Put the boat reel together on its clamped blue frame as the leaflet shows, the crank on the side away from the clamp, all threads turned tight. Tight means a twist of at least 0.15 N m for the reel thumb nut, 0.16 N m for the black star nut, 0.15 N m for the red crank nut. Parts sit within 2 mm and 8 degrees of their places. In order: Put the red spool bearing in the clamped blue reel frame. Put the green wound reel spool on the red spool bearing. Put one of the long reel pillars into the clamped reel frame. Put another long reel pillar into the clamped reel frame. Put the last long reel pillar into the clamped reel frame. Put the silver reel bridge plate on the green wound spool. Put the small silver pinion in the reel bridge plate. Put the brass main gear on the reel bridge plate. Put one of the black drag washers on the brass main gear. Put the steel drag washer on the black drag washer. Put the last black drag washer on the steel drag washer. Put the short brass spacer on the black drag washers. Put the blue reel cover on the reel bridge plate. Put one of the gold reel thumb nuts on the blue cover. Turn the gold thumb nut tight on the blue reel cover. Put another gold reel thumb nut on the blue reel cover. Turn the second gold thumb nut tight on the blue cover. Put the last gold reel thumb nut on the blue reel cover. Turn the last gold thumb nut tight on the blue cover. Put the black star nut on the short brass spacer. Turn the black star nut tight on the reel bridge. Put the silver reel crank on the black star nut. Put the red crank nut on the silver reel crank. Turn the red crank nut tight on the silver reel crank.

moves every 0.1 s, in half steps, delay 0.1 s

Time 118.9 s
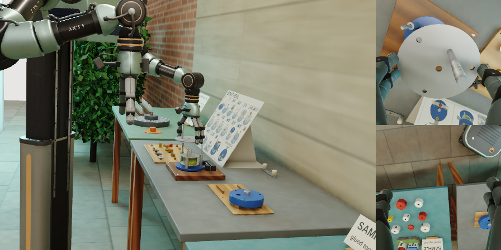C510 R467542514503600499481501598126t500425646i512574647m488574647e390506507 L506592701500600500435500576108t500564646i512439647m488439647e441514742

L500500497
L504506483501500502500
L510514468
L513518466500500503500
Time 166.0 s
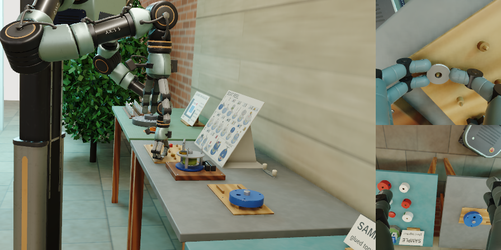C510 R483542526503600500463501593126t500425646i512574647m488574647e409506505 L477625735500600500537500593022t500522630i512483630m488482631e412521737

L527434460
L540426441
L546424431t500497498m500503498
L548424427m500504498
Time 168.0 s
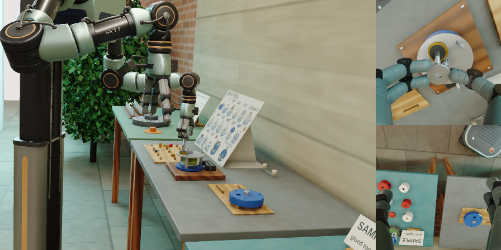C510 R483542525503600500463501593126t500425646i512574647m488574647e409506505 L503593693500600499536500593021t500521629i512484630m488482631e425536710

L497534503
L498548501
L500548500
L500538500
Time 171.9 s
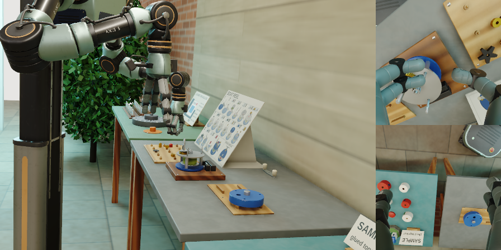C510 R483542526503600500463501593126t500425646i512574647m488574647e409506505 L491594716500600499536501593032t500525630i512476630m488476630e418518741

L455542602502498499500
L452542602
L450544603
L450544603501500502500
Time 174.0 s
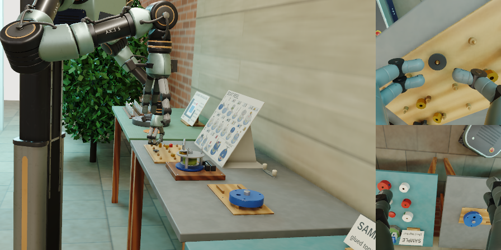C510 R483542526503600500463501593126t500425646i512574647m488574647e409506505 L469619765500600500535500594034t500526630i512475630m488475630e415501755

L499544498
L499526498
hold
hold
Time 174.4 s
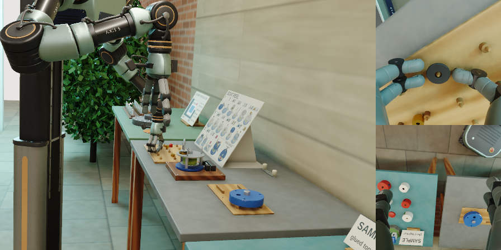C510 R483542526503600500463501593126t500425646i512574647m488574647e409506505 L469626765500600500535501594034t500526630i512475630m488475630e416511748

L497498500
Lt500495500i500504500m500504500
Lt500494500i500505500m500505500
hold
Li500505500m500505500
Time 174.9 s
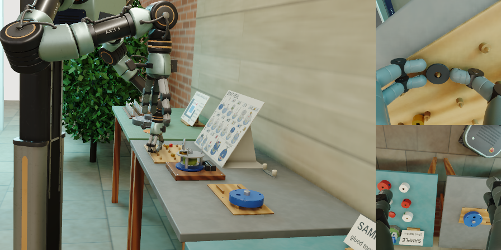C510 R483542526503600500463501593126t500425646i512574647m488574647e409506505 L469626765500600500535500594026t500522630i512478630m488478630e416511748

Lt500498500i500505500m500505500
Lt500503500i500505500m500499500
Li500502500
Lt500499498i500500499m500502499
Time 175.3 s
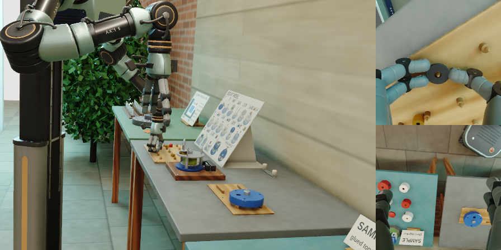C510 R483542526503600500463501593126t500425646i512574647m488574647e409506505 L469626765500600500535500594024t500522630i512483631m488480631e416511748

Lt500496498i500501499m500504499
hold
hold
L498484501t500498500
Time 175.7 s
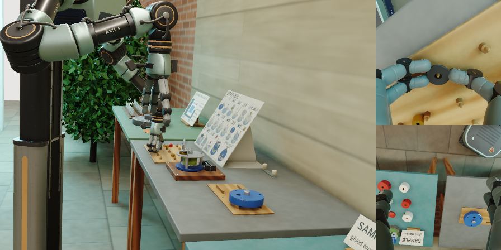C510 R483542526503600500463501593126t500425646i512574647m488574647e409506505 L469626765500600500535500594022t500521629i512483630m488481630e416511748

L502466496
L511454473
L524448444i500501500m500503499
L536448421t500497499
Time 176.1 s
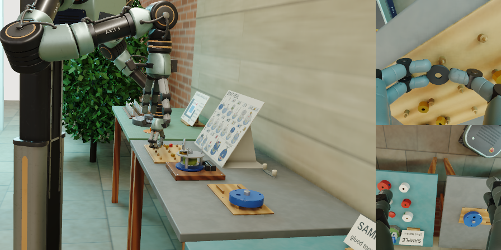C510 R483542526503600500463501593126t500425646i512574647m488574647e409506505 L471619761500600500535500594022t500521629i512483630m488481630e415506751

L544450409m500504499
L548450404i500502500
L548450404
L546452402t500497499
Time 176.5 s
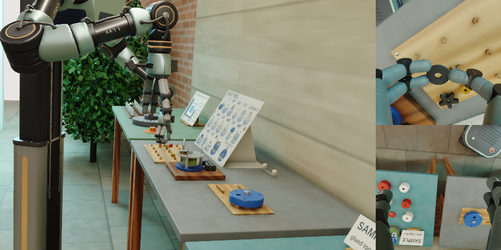C510 R483542526503600500463501593126t500425646i512574647m488574647e409506505 L480609743500600500535500594021t500521629i512484630m488481631e415505753

L545452403500502500500
L546452405i500501499
L548450404
L545452406
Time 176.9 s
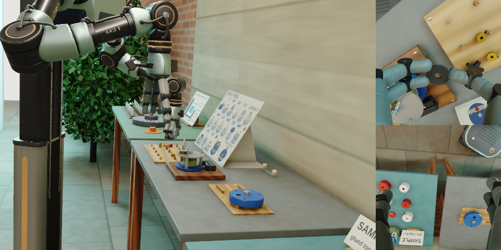C510 R483542526503600500463501593126t500425646i512574647m488574647e409506505 L490599723500600501536500593021t500521629i512484630m488481631e417515745

L546452402
L546462402
L545474406
L536488421
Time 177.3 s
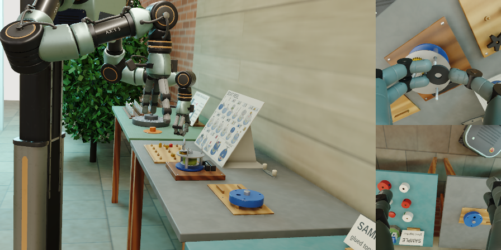C510 R483542526503600500463501593126t500425646i512574647m488574647e409506505 L500591703500600500536500593021t500521630i512484630m488481631e422529727

L525498446
L511500473
L502500493
hold
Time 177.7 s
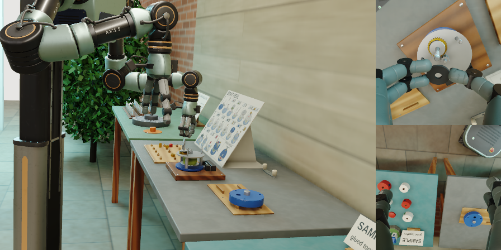C510 R483542525503600500463501593126t500425646i512574647m488574647e409506505 L505590693500600500536500593021t500521630i512484630m488481631e427536710

hold
hold
hold
L500498503
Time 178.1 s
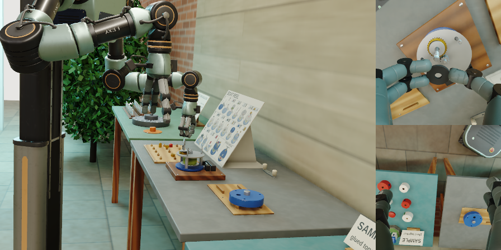C510 R483542526503600500463501593126t500425646i512574647m488574647e409506505 L505590693500600500536500593021t500521630i512484630m488481631e427537709

L498500504
L498500504
hold
hold
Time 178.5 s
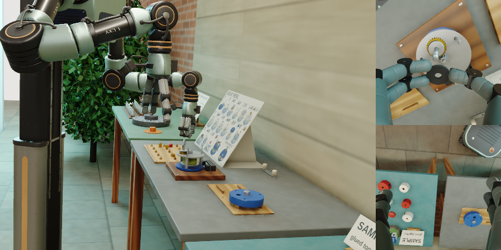C510 R483542526503600500463501593126t500425646i512574647m488574647e409506505 L505590693500600500536500593021t500521630i512484630m488481631e427536710

hold
L484510503495500494500
L473522502492500491500
L476524502494500492500
L488524502
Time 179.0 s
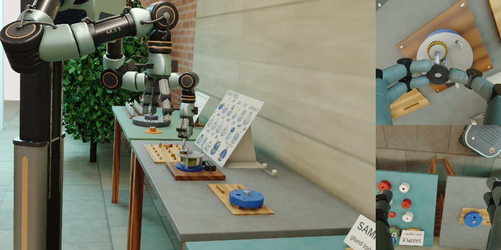C510 R484542525503600500463501593126t500425646i512574647m488574647e409506505 L503593693503600498536501593021t500521630i512484630m488481631e423535712

L497534503
L500546500
L500546500
L497534500
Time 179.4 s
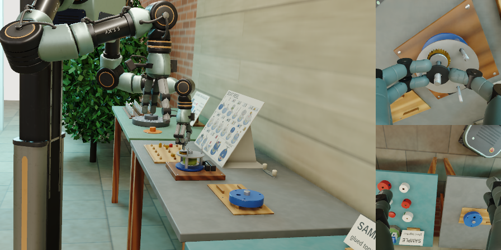C510 R483542526503600500463501593126t500425646i512574647m488574647e409506505 L502600693504600497536502593021t500521630i512484630m488481631e421536711

L496518501
L497506503
hold
L498500501
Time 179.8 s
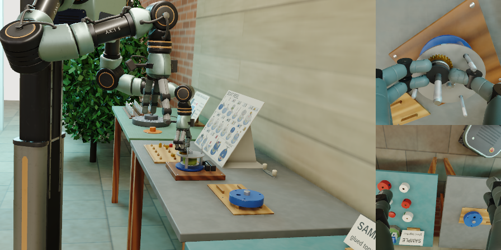C510 R483542526503600500463501593126t500425646i512574647m488574647e409506505 L501605693505600497536502593021t500521629i512484630m488481631e421536710

hold
Lt500498499i500501500
Lt500499500m500501500
Lt500501500i500499500m500499500
Lt500502500i500498500m500498500
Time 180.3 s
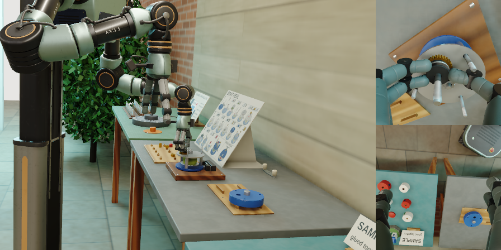C510 R483542525503600500463501593126t500425646i512574647m488574647e409506505 L501605693504600497536502593021t500521629i512484630m488481631e421536709

Lt500504500i500496500m500497500
Lt500505501i500495500m500496500
Lt500504500i500494500
Lt500502500
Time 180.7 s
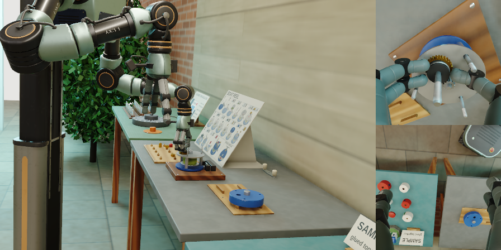C510 R483542526503600500463501593126t500425646i512574647m488574647e409506505 L501605693504600497536502593028t500524629i512480630m488478631e421536709

Lm500499499
hold
hold
hold
L498474501
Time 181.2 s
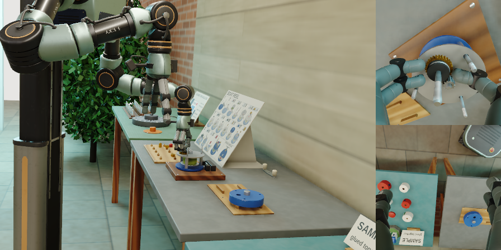C510 R483542525503600500463501593126t500425646i512574647m488574647e409506505 L501605693504600497536502593033t500526629i512476630m488476630e421536709

L498446504t500499500
L494424518
L486422537t500498500
L478450570501498502500i500501500m500501500
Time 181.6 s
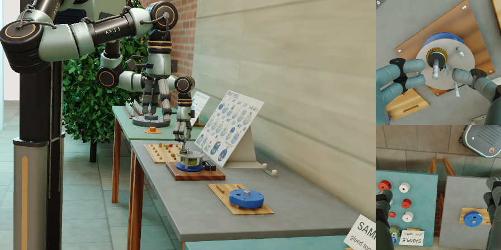C510 R483542525503600500463501593126t500425646i512574647m488574647e409506505 L501594695505600497536501593032t500526629i512476630m488476630e421535714

L470488599500494503500t500500501i500500501m500500501
L466516613500494503500t500498500i500501500m500502500
L466526613500494503500i500502500m500502500
L467530610501494502500t500498499m500502499
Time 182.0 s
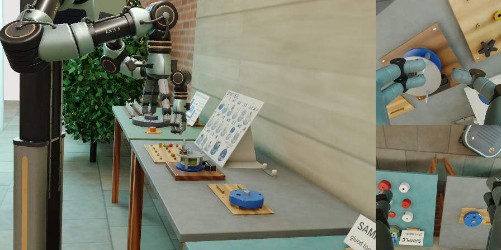C510 R483542526503600500463501593126t500425646i512574647m488574647e409506505 L495592715503600497533501595030t500524630i512476631m488477631e419520739

L467530610501494502500t500498500i500502500m500502500
L468528606500496500500t500499500m500501500
L467528608500496500500t500498500i500502500m500502500
L467530610501494502500t500500499
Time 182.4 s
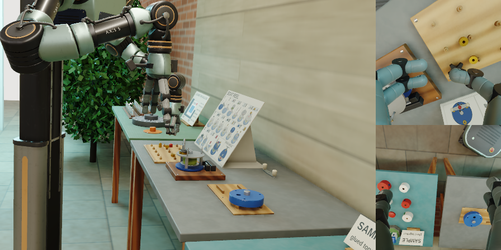C510 R483542526503600500463501593126t500425646i512574647m488574647e409506505 L489598738502600498529501596026t500522629i512479630m488479630e420502755

L465530612501494502500t500498500i500502500m500502500
L465530609501494502500t500499500
L467530610503496500500t500498501i500502500m500502500
L465530612503494500500t500499500
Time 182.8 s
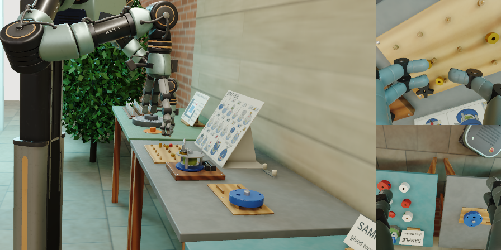C510 R483542526503600500463501593126t500425646i512574647m488574647e409506505 L482605761501600498525501597023t500521629i512480630m488480630e422494760

L465530609501494502500t500498500i500502500m500502500
L467530608501494502500
L469528601503496500500
L474522581503496500500i500501500m500501500
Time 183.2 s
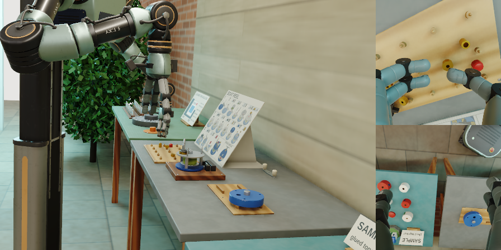C510 R483542526503600500463501593126t500425646i512574647m488574647e409506505 L476611783500600499521501598020t500519629i512482630m488482630e423498758

L482514556
L490506529i500501500m500501500
Lt500497499i500502499m500502499
Lt500499500i500500501m500500501
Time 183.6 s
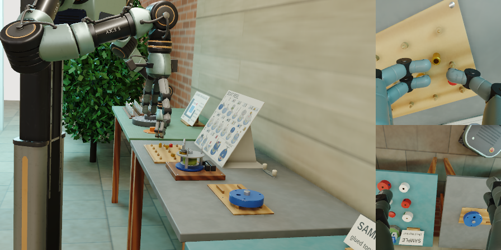C510 R483542526503600500463501593126t500425646i512574647m488574647e409506505 L473614794500600499519501598018t500518629i512483630m488483630e427504755

hold
L497498500t500501501i500499501m500499501
hold
L497498500
L496496498
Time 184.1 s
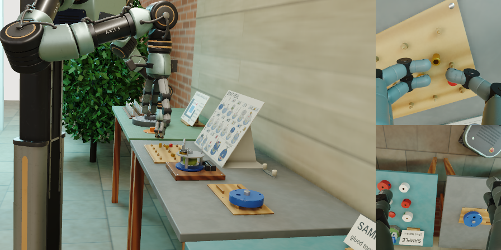C510 R483542526503600500463501593126t500425646i512574647m488574647e409506505 L472614793500600500519500598018t500518630i512483631m488483631e427504755

hold
hold
hold
L498522501
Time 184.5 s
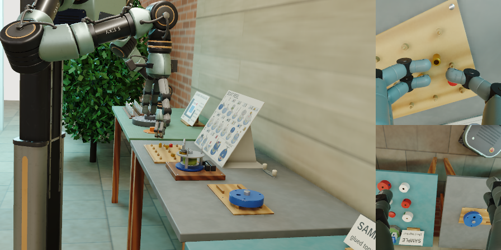C510 R483542526503600500463501593126t500425646i512574647m488574647e409506505 L472614793500600500519500598018t500518630i512483631m488483631e426503755

L498544501
L499552498
L500542500
L499526498
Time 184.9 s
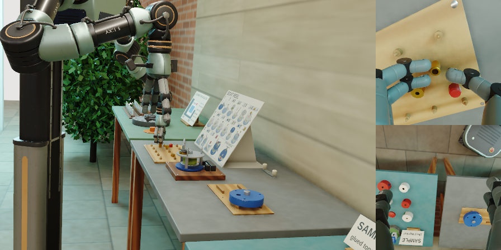C510 R483542526503600500463501593126t500425646i512574647m488574647e409506505 L472622794500600499519501598018t500518630i512483631m488483631e432510750

L499508498
hold
hold
Lt500495500i500505500m500505500
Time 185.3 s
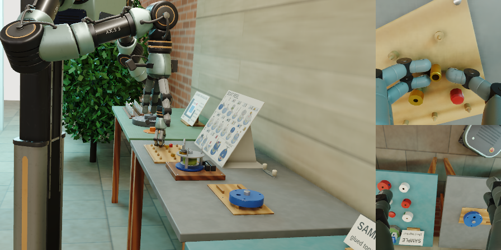C510 R483542526503600500463501593126t500425646i512574647m488574647e409506505 L472625793500600500519500598018t500518630i512483631m488483631e436513747

hold
Lt500495500i500505500m500505500
Lt500496500i500506500m500506500
Lt500497500i500505500m500506500
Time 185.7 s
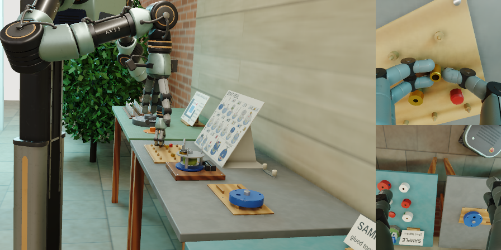C510 R483542526503600500463501593126t500425646i512574647m488574647e409506505 L472625793500600500519500598008t500513630i512488631m488488631e436513747

Lt500497500i500506500m500506500
Lt500500499i500501499m500501499
Lt500499498i500501498m500501498
hold
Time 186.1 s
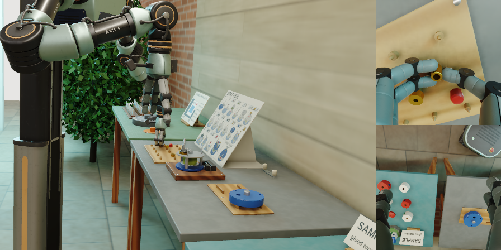C510 R483542526503600500463501593126t500425646i512574647m488574647e409506505 L472625793500600500519500598004t500512630i512491631m488491632e436513747

Lt500496498i500503499m500503499
Lm500503499
Lt500497499
hold
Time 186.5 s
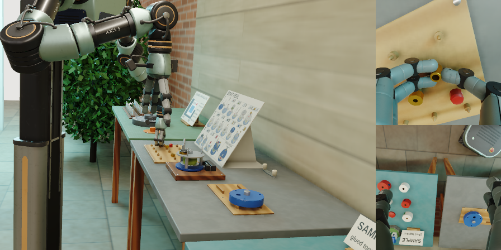C510 R483542526503600500463501593126t500425646i512574647m488574647e409506505 L472625793500600500519500598003t500511629i512491631m488491631e436513747

L497490500
L497474500
L501460489
L509454467
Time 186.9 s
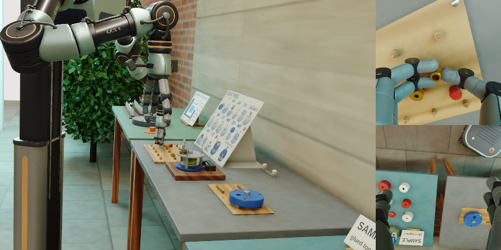C510 R484542526503600500463501593126t500425646i512574647m488574647e409506505 L472622793500600500519500598003t500511629i512492631m488491631e433512748

L515452443
L519456419
L525460399
L531464389
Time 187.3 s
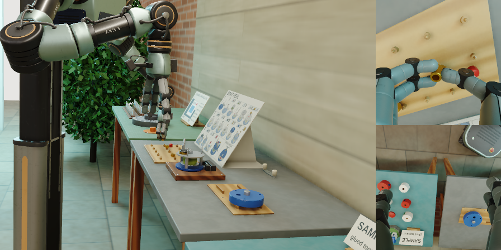C510 R483542526503600500463501593126t500425646i512574647m488574647e409506505 L476613781500600501520499598003t500511629i512492631m488491631e423501756

L532464388
L530464392
L529464393498498501500
L529464393
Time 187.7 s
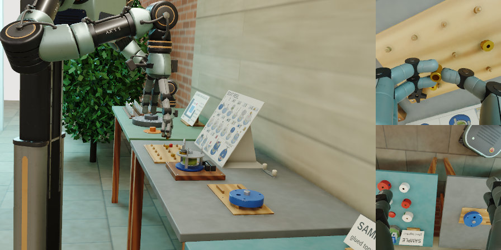C510 R483542526503600500463501593126t500425646i512574647m488574647e409506505 L483606758500600501520499598003t500511629i512492631m488491631e421496759

L531462389
L530462392
L530464392
L531464389
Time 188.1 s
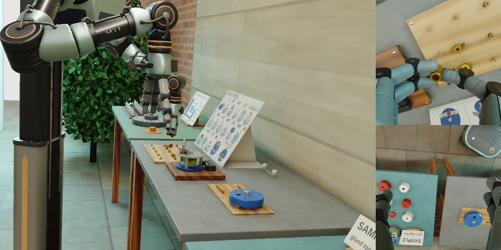C510 R483542526503600500463501593126t500425646i512574647m488574647e409506505 L489598735500600500519500598003t500511629i512492631m488491631e420503755

L529464391
L529464393
L530466392
L529472393
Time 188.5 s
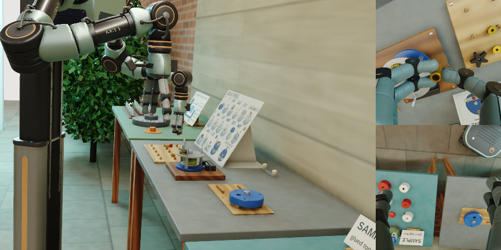C510 R483542526503600500463501593126t500425646i512574647m488574647e409506505 L496591713500600500519500598003t500511629i512492631m488491631e420520740

L527480400
L522488417500498500500
L514498445
L506500472
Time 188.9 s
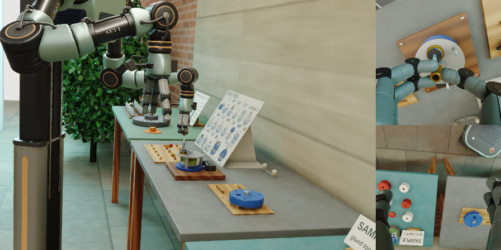C510 R483542525503600500463501593126t500425646i512574647m488574647e409506505 L501587694500600500518500598003t500511629i512492631m488491631e424535715

L499500493
hold
hold
hold
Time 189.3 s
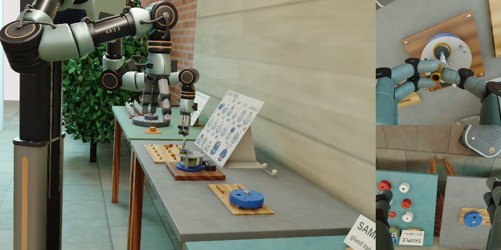C510 R483542526503600500463501593126t500425646i512574647m488574647e409506505 L502588691500600500518500598003t500511629i512492631m488491631e425537709

hold
L501500502
hold
hold
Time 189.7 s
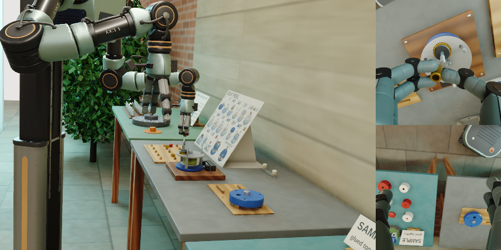C510 R483542525503600500463501593126t500425646i512574647m488574647e409506505 L502588691500600500518500598003t500511629i512492631m488491631e425537709

Lt500498500m500504498
hold
hold
L496504508493500498500
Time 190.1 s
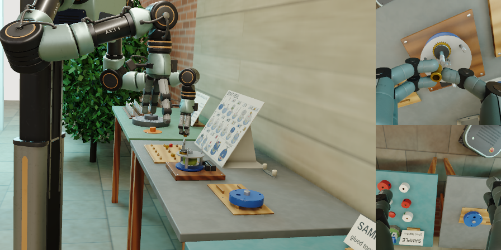C510 R483542526503600500463501593126t500425646i512574647m488574647e409506505 L502588692500600500518500598003t500512630i512492631m488491631e425537709

L496512517484500493500
L495518519482500494500t500498499m500503498
L496520511i500501499
L498530504
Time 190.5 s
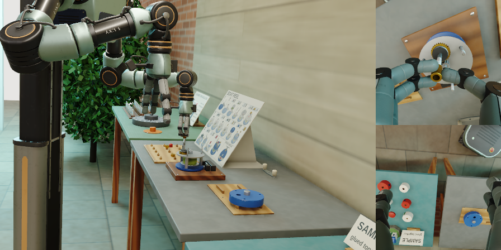C510 R483542526503600500463501593126t500425646i512574647m488574647e409506505 L502591694503600491518508598003t500512630i512492631m488491631e423533718

L499544498
L499550498
L497544500
L498528501
